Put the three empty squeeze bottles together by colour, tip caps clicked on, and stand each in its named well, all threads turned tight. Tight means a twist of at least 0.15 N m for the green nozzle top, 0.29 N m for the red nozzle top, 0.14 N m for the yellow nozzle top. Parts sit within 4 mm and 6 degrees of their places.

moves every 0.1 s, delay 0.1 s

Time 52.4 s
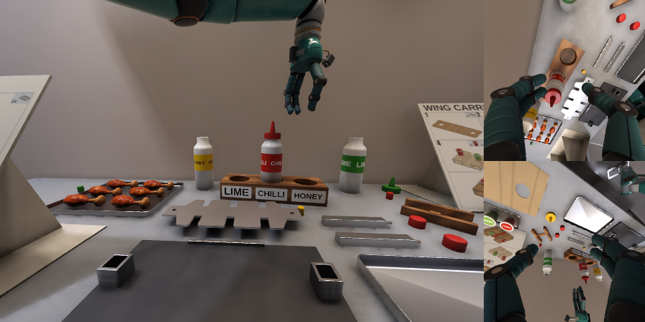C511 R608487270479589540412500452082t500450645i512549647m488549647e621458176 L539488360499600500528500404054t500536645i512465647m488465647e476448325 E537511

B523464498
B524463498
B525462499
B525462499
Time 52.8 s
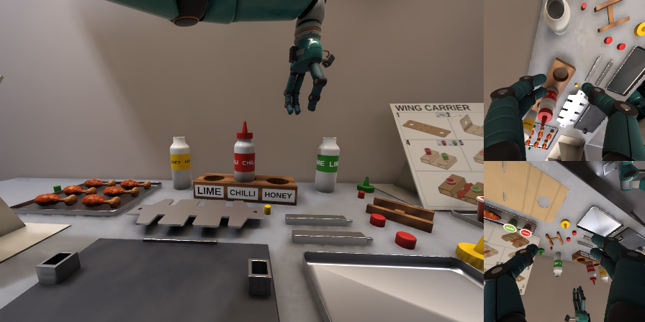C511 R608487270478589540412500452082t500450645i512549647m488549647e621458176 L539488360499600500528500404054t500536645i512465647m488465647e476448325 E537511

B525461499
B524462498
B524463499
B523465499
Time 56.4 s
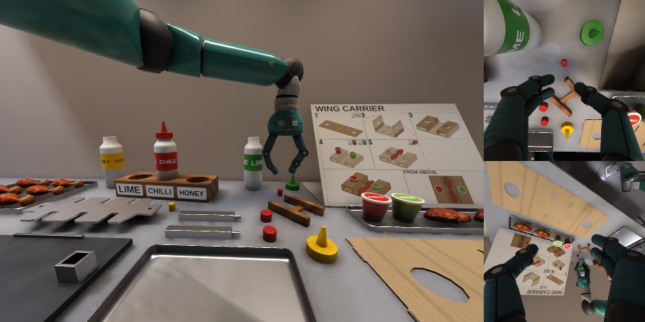C511 R608487270478589540412500452082t500450645i512549647m488549647e621458176 L528530357500600500600500497030t500524645i512477647m488477647e458464333 E537511

L500505501e501499500
L500503501
hold
L500500500
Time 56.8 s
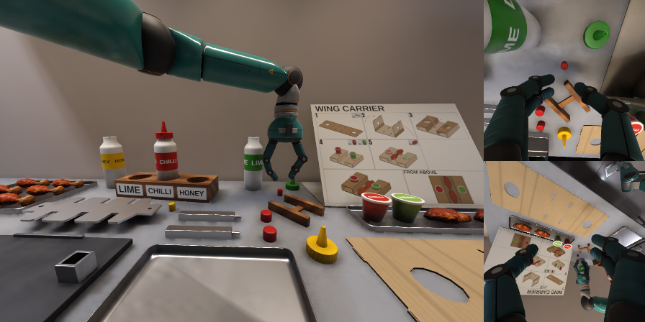C511 R608487270478589540412500452082t500450645i512549647m488549647e621458176 L528533358500600500600500501030t500524645i512477647m488477647e458465333 E537511

hold
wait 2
L501504505t500492500i500508500m500509500
L501510510t500489500i500512500m500512500
L501520511t500491500i500508500m500508500
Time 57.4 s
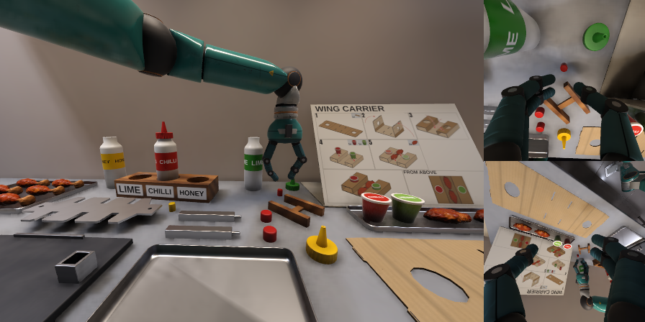C511 R608487270478589540412500452082t500450645i512549647m488549647e621458176 L528534359500600500600500501023t500521645i512480647m488480647e458465333 E537511

L501526509t500497499i500503499m500504499
L501524505t500498500i500503500m500504500
L501518502t500498499i500502499m500503499
L500510501t500497499i500503499
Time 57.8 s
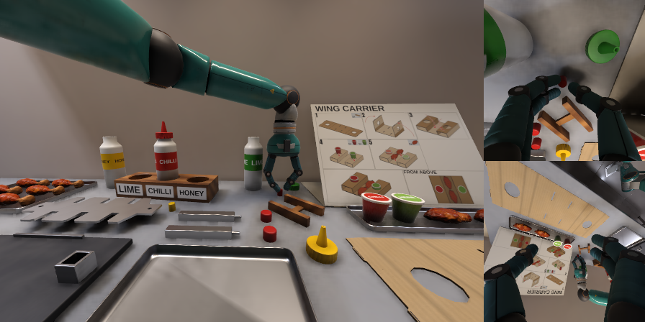C511 R608487270478589540412500452082t500450645i512549647m488549647e621458176 L528544362500600500600500500010t500514645i512487646m488488647e461471333 E537511

L500505500t500498501i500502500m500501500
L500503500t500499500i500501500m500502500
hold
Lt500498499i500502499m500503499
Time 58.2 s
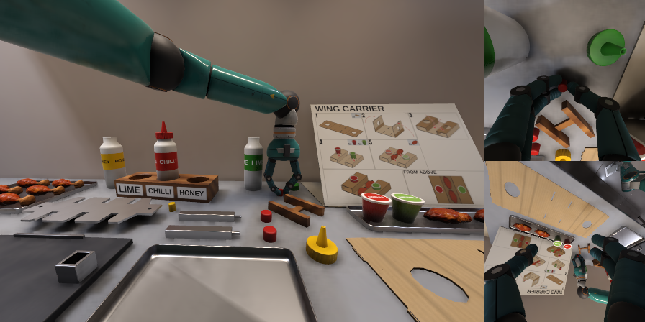C511 R608487270478589540412500452082t500450645i512549647m488549647e621458176 L528546363500600500600500500007t500513645i512488646m488489646e462472333 E537511

hold
hold
L500492499t500497499i500502500
L499482498
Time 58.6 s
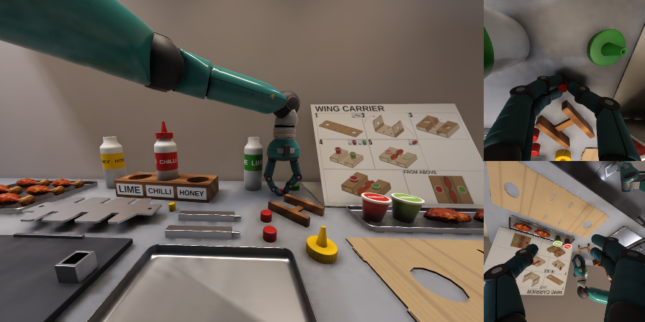C511 R608488270478589540412500452082t500450645i512549647m488549647e621458176 L528546362500600500600500500006t500513645i512489646m488490646e461472333 E537511

L495467492500498500500
L489457487500497500500
L475454488500497500500
L460457491499497500500
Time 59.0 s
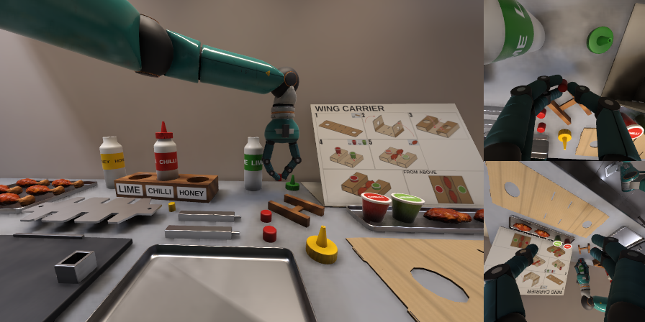C511 R608487270478589540412500452082t500450645i512549647m488549647e621458176 L525531359500600501600500503006t500513645i512489646m488490646e457465334 E537511

L450461496499497500500
L446465500499497500500e449479492
L445466502e450480488
L444466502500498500500
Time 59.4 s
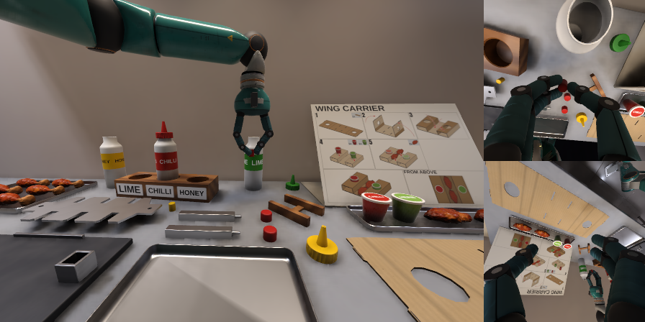C511 R608487270478589540412500452082t500450645i512549647m488549647e621458176 L503514357501600500600499508006t500513645i512489646m488490646e436455332 E537511

L444466502500497500500
L444469502499497501500
L444469503499498501500
L443470504500498501500
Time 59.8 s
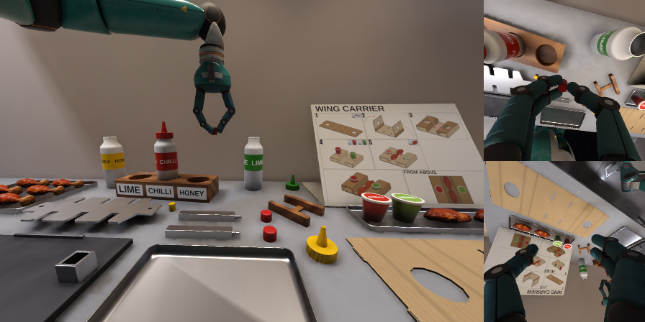C511 R608488270478589540412500452082t500450645i512549647m488549647e621458176 L479500358501600500599499512006t500513645i512489646m488490646e416450324 E537511

L444476504
L448481505499499500500
L458487506499499500500
L468492506
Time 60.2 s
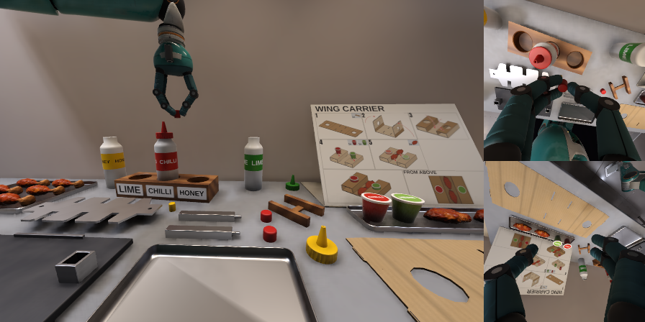C511 R608487270478589540412500452082t500450645i512549647m488549647e621458176 L456490360501600499599499514006t500513645i512489646m488490646e401448315 E537511

L478497504
L486499502
L492499502
hold
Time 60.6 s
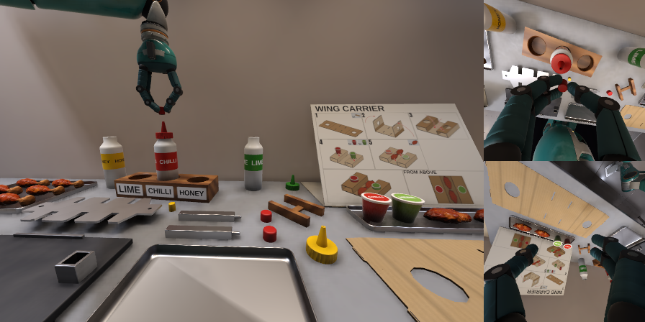C511 R608487270478589540412500452082t500450645i512549647m488549647e621458176 L447488361501600499599499514006t500513645i512489646m488490646e396449311 E537511

hold
L500500500
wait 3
L499503506
L498506511501500501500
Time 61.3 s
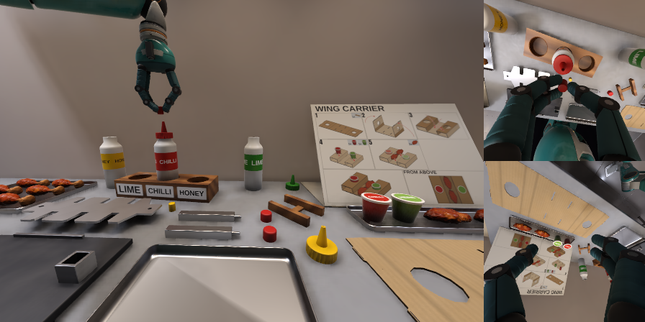C511 R608487270478589540412500452082t500450645i512549647m488549647e621458176 L447488361501600499599500514006t500513645i512489646m488490646e396448311 E537511

L498510511
L498512507m500501500
L499513503
L500511501
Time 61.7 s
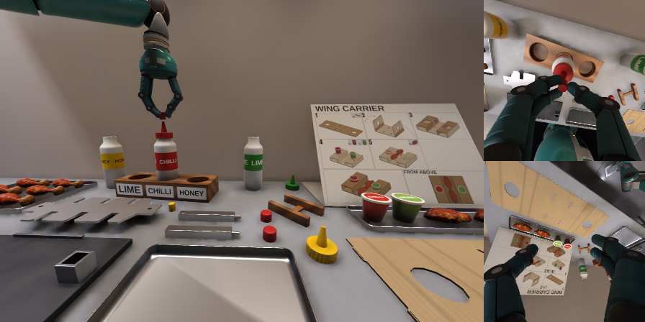C511 R608487270478589540412500452082t500450645i512549647m488549647e621458176 L446492365500600500599500514006t500513645i512489646m488490646e397449312 E537511

L500508500
L500505500
hold
hold
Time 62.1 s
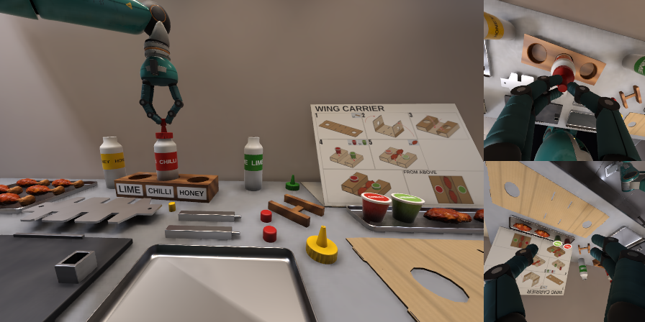C511 R608487270478589540412500452082t500450645i512549647m488549647e621458176 L446495365500600500599500514006t500512645i512489646m488490647e396450311 E537511

Lt500498499
L500501500t500499500i500501500m500501500
L500502500t500501500i500499500m500499500
Lt500502500i500498500m500497500
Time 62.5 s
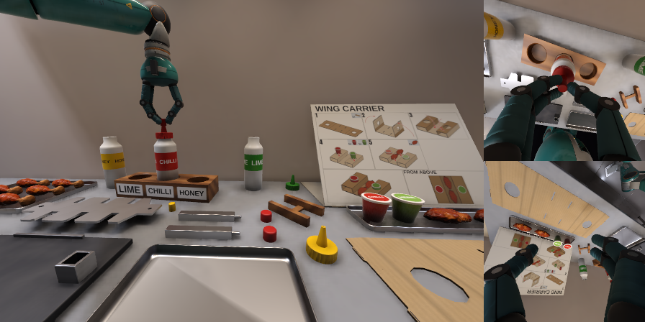C511 R608487270478589540412500452082t500450645i512549647m488549647e621458176 L446496365500600500599500514006t500513645i512489647m488490647e396450312 E537511

L500502500t500504500i500496500m500496500
L500502500t500505500i500495500m500495500
Lt500512500i500488500m500488500
L500501500t500510500m500489500
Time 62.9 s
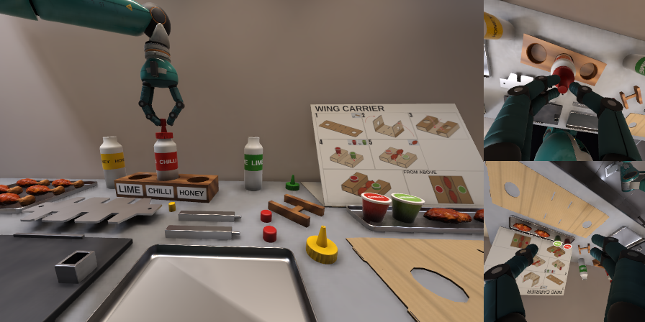C511 R608487270478589540412500452082t500450645i512549647m488549647e621458176 L446496365500600500599500514015t500517645i512485646m488485647e396450311 E537511

hold
hold
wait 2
Lt500504500i500495500m500495500
L500499500t500513500i500487500m500487500
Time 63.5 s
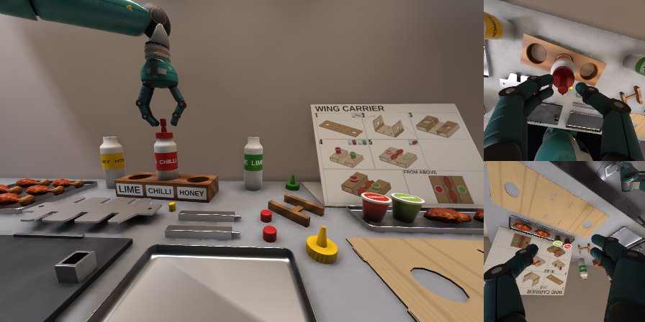C511 R608487270478589540412500452082t500450645i512549647m488549647e621458176 L446497365500600500599500514034t500526645i512475647m488475647e396450311 E537511

Lt500520500i500479500m500479500
L500501500t500517500i500483500m500483500
L500510501
L499519501
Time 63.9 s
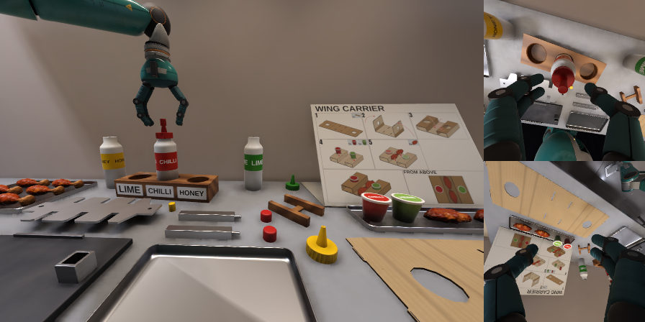C511 R608487270478589540412500452082t500450645i512549647m488549647e621458176 L446497365500600500599500514068t500543645i512458647m488458647e396450311 E537511

L499523500
L500522500
L500522500
L500522500500499499500
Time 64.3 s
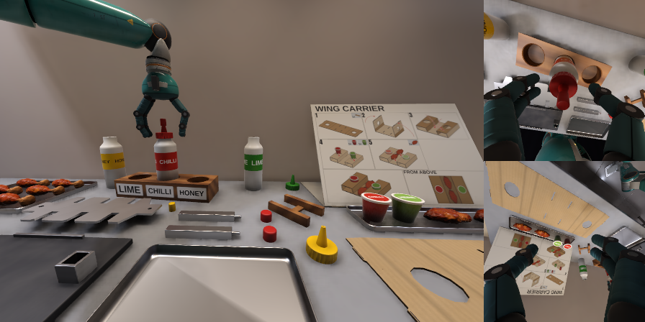C511 R608487270478589540412500452082t500450645i512549647m488549647e621458176 L446505365500600500599500514075t500547645i512454647m488455647e395451311 E537511

L500520500
L500518500500500500500
L500513501
L500509500
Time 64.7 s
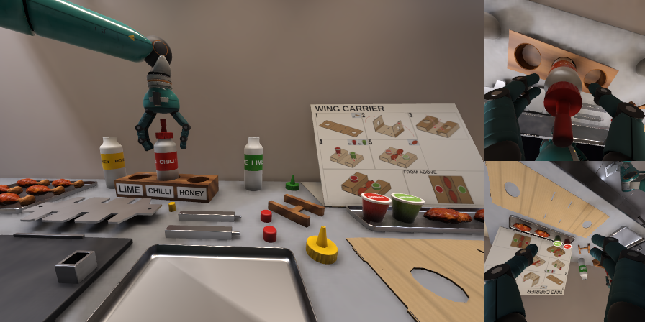C511 R608487270478589540412500452082t500450645i512549647m488549647e621458176 L446514365500600500599500514075t500547645i512454647m488454647e395452311 E537511

L500505500
hold
hold
hold
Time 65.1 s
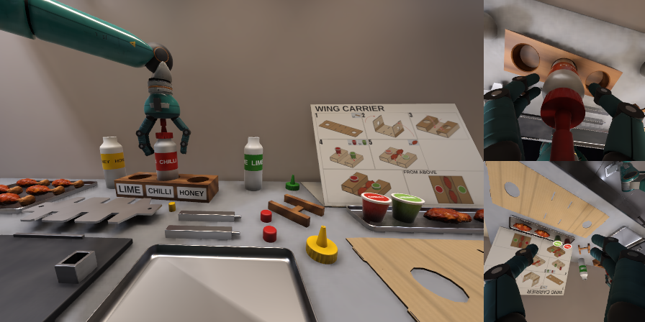C511 R608487270478589540412500452082t500450645i512549647m488549647e621458176 L445517365500600500599500514075t500547645i512454647m488454647e395452311 E537511

hold
L500501500
L500503500
L500505500
L501507500
L500508500
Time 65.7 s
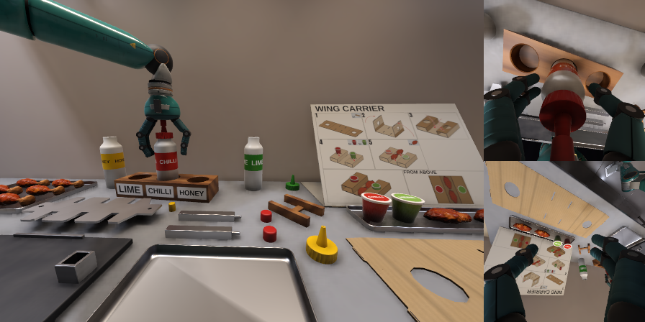C511 R608487270478589540412500452082t500450645i512549647m488549647e621458176 L446518366500600500599500514075t500547645i512454647m488454647e395452311 E537511

L499510500
L499512500
L499513500
hold
hold
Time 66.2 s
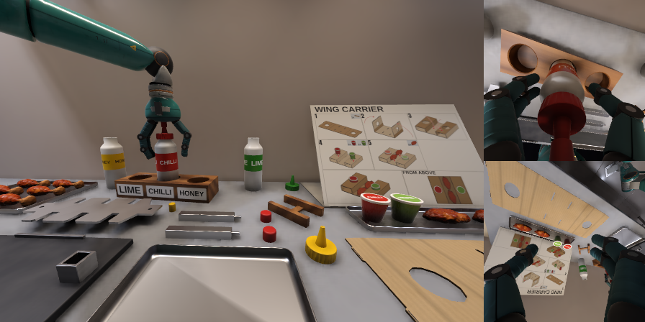C511 R608488270478589540412500452082t500450645i512549647m488549647e621458177 L446519366501600501599499514075t500547645i512454647m488454647e395453312 E537511

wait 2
L498505500t500494500i500505500m500505500
L498494500
L499474500i500505500m500505500
L500453501t500495500i500505500m500505500
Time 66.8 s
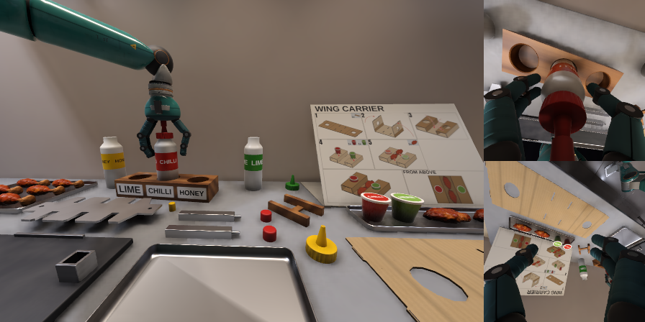C511 R608488270478589540412500452082t500450645i512549647m488549647e621458176 L445517366500600500599500514068t500543645i512457647m488457647e395452312 E537511

L500443502500495500500t500499500i500501500m500501500
L498445506499489500500t500496500i500503500m500503500e510491505
L490460512499480500500t500498500i500503500m500503500
L481476515499472500500t500497500
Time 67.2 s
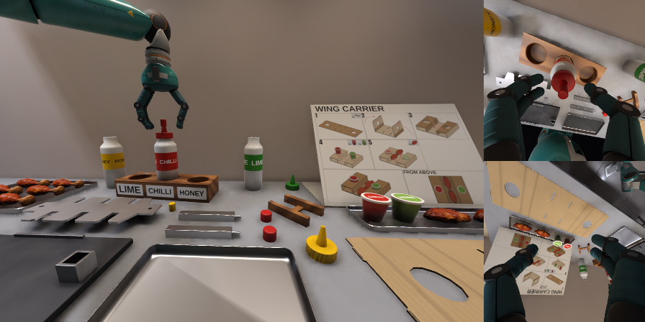C511 R608487270478589540412500452082t500450645i512549647m488549647e621458176 L445496367500600500598500522062t500540645i512461647m488461647e397450312 E537511

L467493515499469501500t500499500
L457503514500470501500
L449510513500474501500
L446513512500478500500
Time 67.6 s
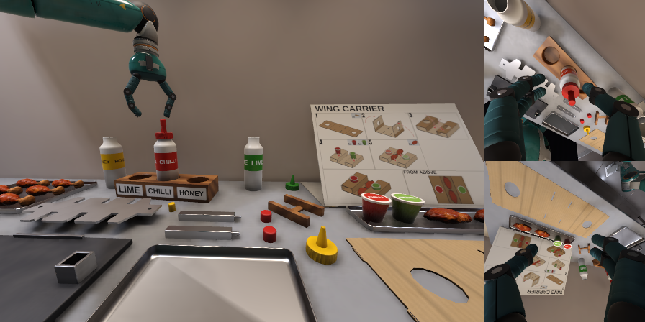C511 R608488270478589540412500452082t500450645i512549647m488549647e621458176 L432490373500600499579500561057t500537645i512463647m488463647e396449311 E537511

L447514511500482500500
L451513510500486501500
L460511509500491501500
L470509507500495501500
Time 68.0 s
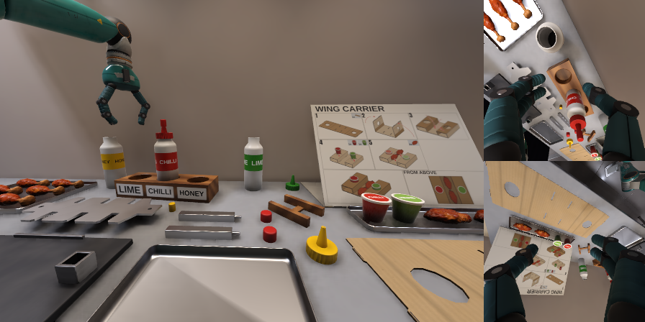C511 R608487270478589540412500452082t500450645i512549647m488549647e621458176 L410496378500600499559501580057t500537645i512463647m488463647e391450307 E537511

L479507504500497500500
L487504503
L493502502
L497502501500500501500
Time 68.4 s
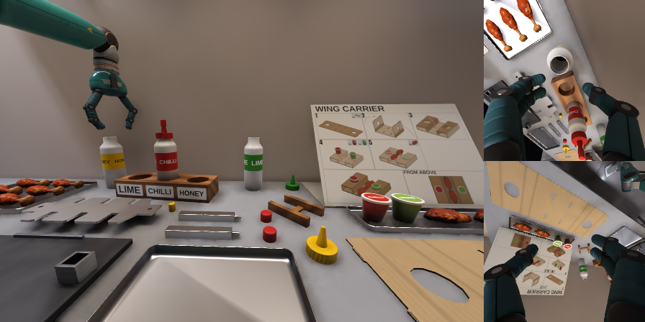C511 R608488270478589540412500452082t500450645i512549647m488549647e621458176 L399499380500600499555501584057t500537645i512463647m488463647e391451307 E537511

L499501500
hold
hold
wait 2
L495503501t500495500i500505500m500505500
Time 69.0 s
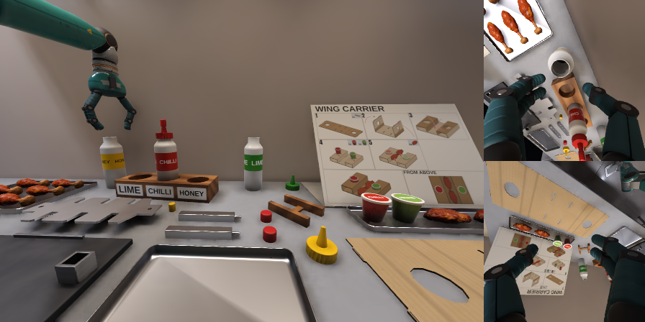C511 R608488270478589540412500452082t500450645i512549647m488549647e621458176 L399499380499600499555501584057t500537645i512463647m488463647e391451307 E537511

L490507502501500500500
L488515502i500505500m500505500
L490520502501500499500t500495500i500505500m500505500
L494520501t500495500i500505500m500505500
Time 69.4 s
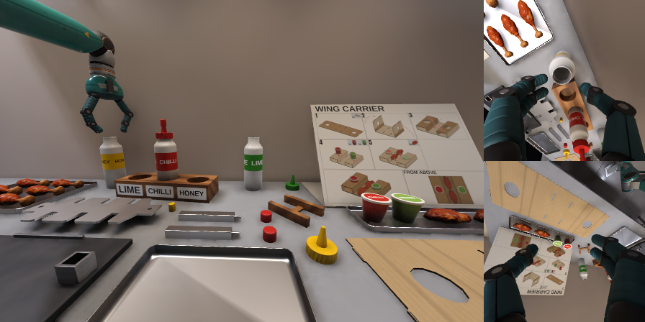C511 R608488270478589540412500452082t500450645i512549647m488549647e621458176 L395502380500600499555501584049t500533645i512467647m488467647e391451307 E537511

L498515500t500495500i500505500m500505500
L500509500t500495500i500505500m500505500
L501504500t500495500i500505500m500506500
L501502500t500495500i500505500m500505500
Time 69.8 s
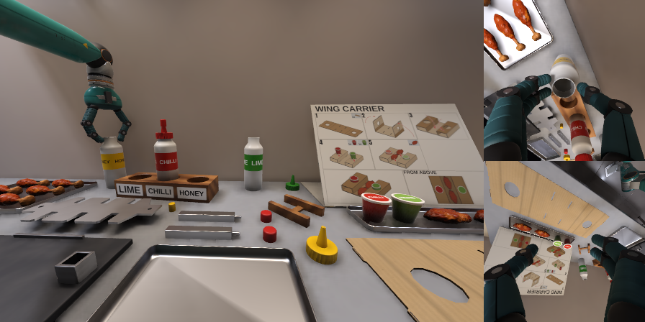C511 R608488270478589540412500452082t500450645i512549647m488549647e621458176 L394509380500600500555500584038t500528645i512473647m488473647e390452306 E537511

Lt500495500i500505500m500505500
Lt500495500i500505500m500506500
Lt500501500i500501500
Lt500496499i500504499m500503499
Lt500490496i500507497m500506497
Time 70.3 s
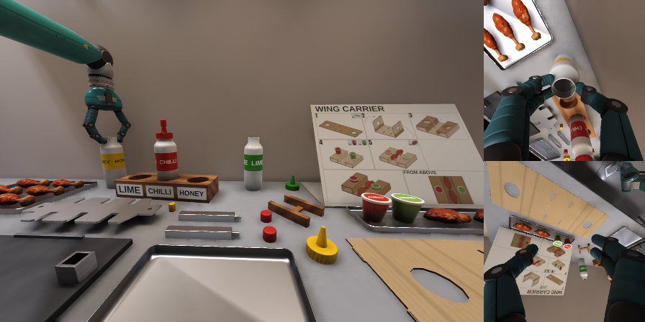C511 R608488270478589540412500452082t500450645i512549647m488549647e621458176 L394509380500600500555500584029t500524646i512477647m488479647e390452306 E537511

hold
Lt500490497
L500499500i500508498m500507498
L500492500
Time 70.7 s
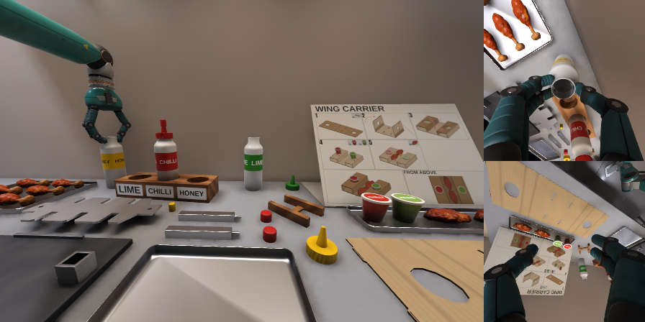C511 R608488270478589540412500452082t500450645i512549647m488549647e621458176 L394509380500600500555500584027t500522645i512478646m488479646e390452306 E537511

L501484499500499500500
L508473494500496500500
L518464487500493500500
L529464478500491500500
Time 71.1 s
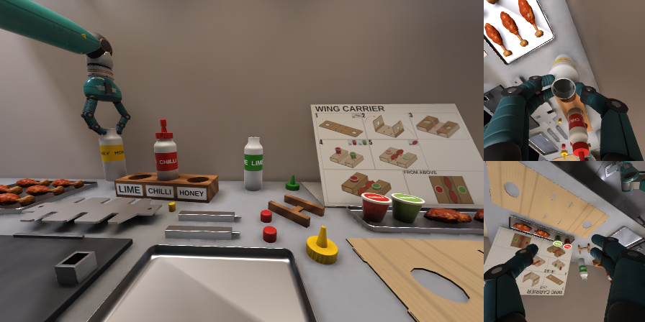C511 R608488270478589540412500452082t500450645i512549647m488549647e621458176 L396501379500600500551500586027t500522645i512478646m488479646e390451305 E537511

L537469471500490500500t500489497i500509498
L542477467500489500500t500488496m500508498e490501488
L545484465499489500500t500487495i500511497m500509497
L546489463499488500500
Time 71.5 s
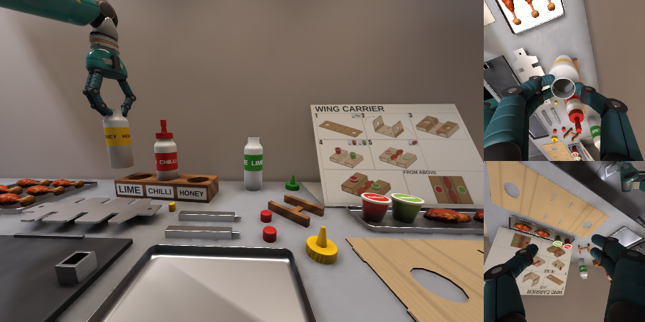C511 R608488270478589540412500452082t500450645i512549647m488549647e621458176 L413489367500600501538499593026t500522645i512478647m488479646e386449300 E537511

L545494462499487500500t500487496
L545497462499486499500
L546499464499485499500
L547501468499483499500
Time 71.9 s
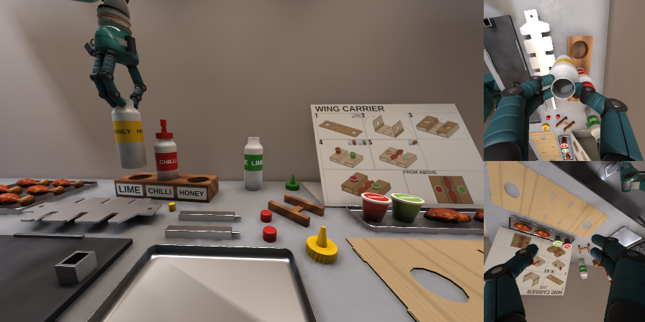C511 R608488270478589540412500452082t500450645i512549647m488549647e621458176 L432486351500600501519499598026t500522645i512478647m488479646e384449298 E537511

L547503474499480499500
L545504489499477499500
L543504506499475499500
L541505523499477499500
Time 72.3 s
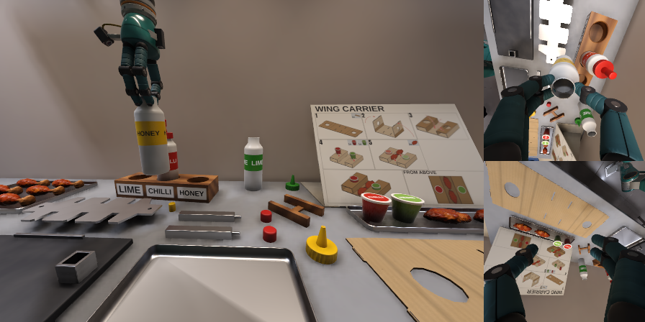C511 R608488270478589540412500452082t500450645i512549647m488549647e621458176 L452487343500600501488499599026t500522645i512478647m488479646e389448304 E537511

L539507534499481500500
L535509537500485500500e538501529
L531508535500490500500e534500522
L525505528501494499500
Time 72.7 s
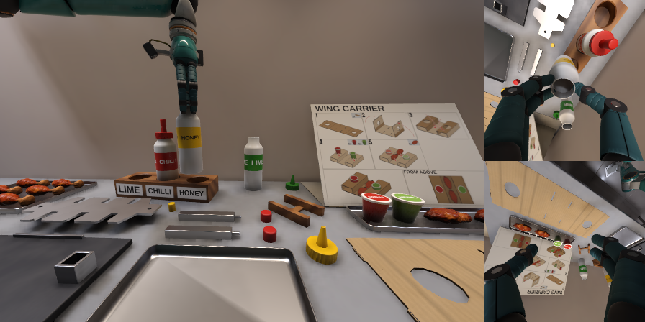C511 R608488270479589540412500452082t500450645i512549647m488549647e621458176 L468490357499600500462500593026t500522645i512478647m488479646e405449318 E537511

L519505521501496499500
L513504514501497500500
L508502508
L505501504
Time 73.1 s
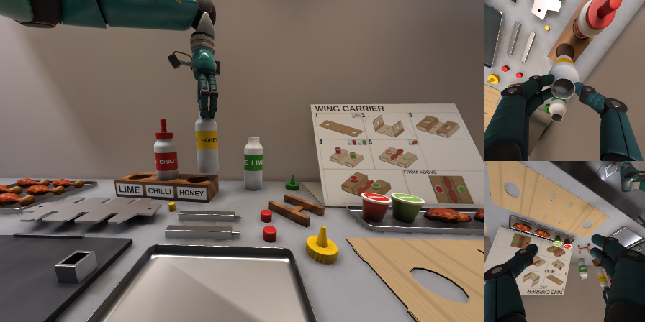C511 R608487270478589540412500452082t500450645i512549647m488549647e621458176 L476492365500600500457500590026t500522645i512478647m488479646e415449324 E537511

L502500502
hold
hold
L500500500
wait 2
L493502498
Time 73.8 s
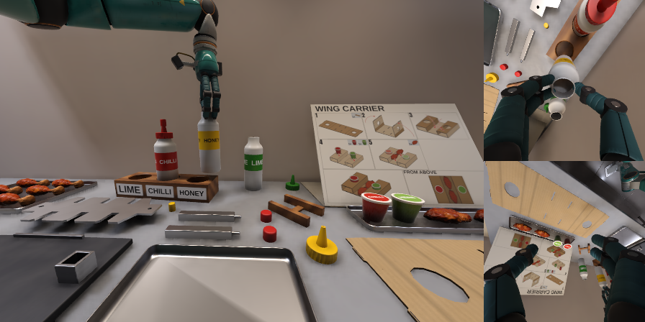C511 R608487270478589540412500452082t500450645i512549647m488549647e621458176 L476492366500600501457499590026t500522645i512478647m488479646e417449325 E537511

L486504495499500500500
L481507493
L481511493498500501500
L487518496
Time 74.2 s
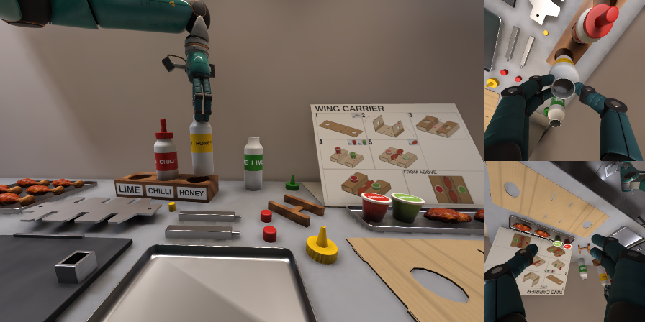C511 R608487270478589540412500452082t500450645i512549647m488549647e621458176 L470495364500600500457500590026t500522645i512478647m488479646e412450322 E537511

L496523499
L500524500
L500521500
L500514500
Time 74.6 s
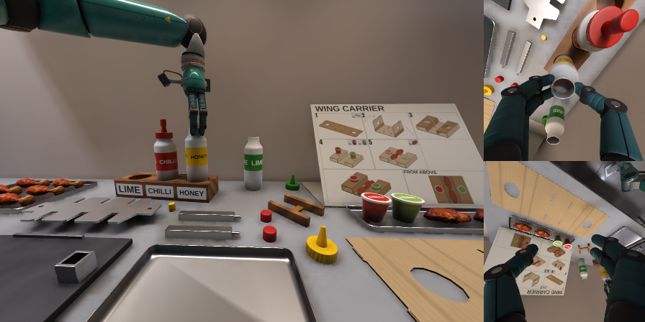C511 R608488270478589540412500452082t500450645i512549647m488549647e621458176 L468504363499600498457501590026t500522645i512478647m488479646e409452321 E537511

L500508500
hold
hold
hold
Lt500494498i500506498m500505499
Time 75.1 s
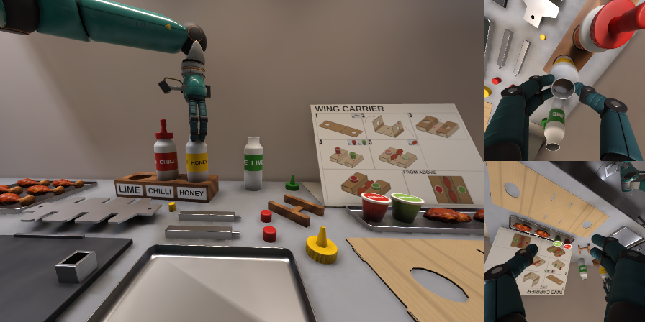C511 R608488270478589540412500452082t500450645i512549647m488549647e621458176 L468507363499600498457501590026t500522645i512478647m488479646e408453321 E537511

Lt500501500i500501500m500501500
L500500500t500502500i500498500m500498500
L500499500t500502500i500497500m500497500
L500493500t500503500i500496500m500496500
L499487499500499500500t500503500i500496500m500496500
L496484492500497500500t500503500i500498500
